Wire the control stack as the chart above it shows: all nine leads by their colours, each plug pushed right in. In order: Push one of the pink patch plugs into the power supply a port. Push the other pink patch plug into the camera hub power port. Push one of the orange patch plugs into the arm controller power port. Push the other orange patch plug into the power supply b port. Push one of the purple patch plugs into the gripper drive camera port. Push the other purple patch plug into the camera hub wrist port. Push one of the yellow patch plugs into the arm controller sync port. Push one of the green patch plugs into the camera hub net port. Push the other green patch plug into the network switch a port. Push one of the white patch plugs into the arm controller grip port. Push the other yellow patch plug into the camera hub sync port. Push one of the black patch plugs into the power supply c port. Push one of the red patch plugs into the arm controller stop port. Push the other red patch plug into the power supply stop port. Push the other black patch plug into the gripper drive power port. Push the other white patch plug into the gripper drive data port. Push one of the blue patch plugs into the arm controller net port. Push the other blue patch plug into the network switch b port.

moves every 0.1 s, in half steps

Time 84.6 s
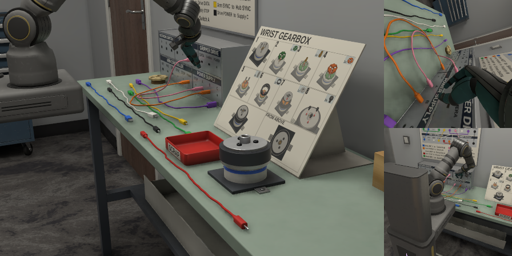C517 R502574657539590520462496592006t513527604i513553605m506536562e436490601

Rt500504500i500496500
Rt500504500i500495500
Rt500504500i501495500
Rt500504500i501495500
Rt500504500i501495500
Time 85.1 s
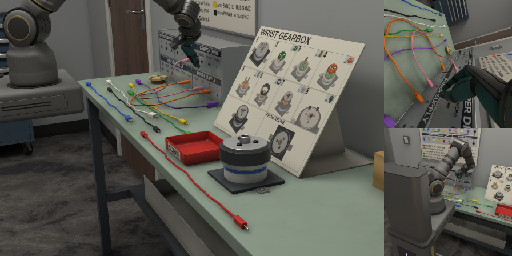C517 R502574657539590520462496592000t513532605i514546606m506536562e436490601

Rt500505500i500495500
Rt500502499i500498499
R501498496t500507498i501492498m500500499
R504498489m500500497
R505498486t501506499i501495499
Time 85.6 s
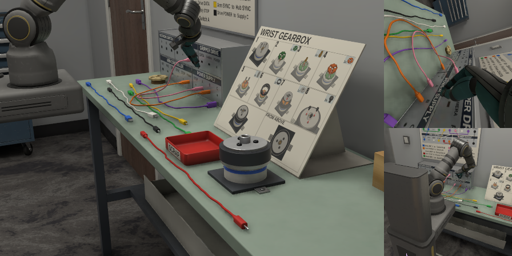C517 R502574656539590520462496592000t512534605i514543605m506536560e435489600

Rm500500497
R506498499
R509500502t500504498i500498499
R513500503t500504499i500499500m500500501
R515500503t500503499i500501500m500500502
